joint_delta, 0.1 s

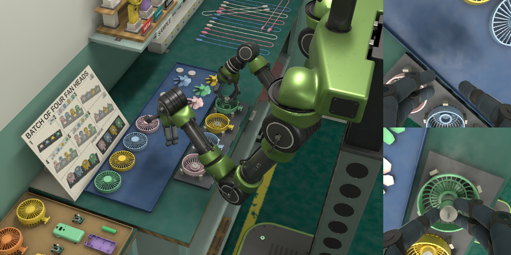R joints 23 -5 135 29 -99 144, 414 -305 75, 0 0 -100, -90 -43 0, 16, tips 0 -17 146, 12 17 147, -12 15 147. L joints -18 16 117 20 -98 157, 522 42 120, -1 1 -100, 65 -76 -1, 30, tips 0 24 145, 12 -23 147, -12 -23 147. Torso joints 544. Base. Camera -18 1197 1348, 27 -68 -68, -93 -37 0

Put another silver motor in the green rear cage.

R500503495501495503485t500505499i500496499m500495499 L500500500500500500501t500500500i500500500m500500500 B500500500
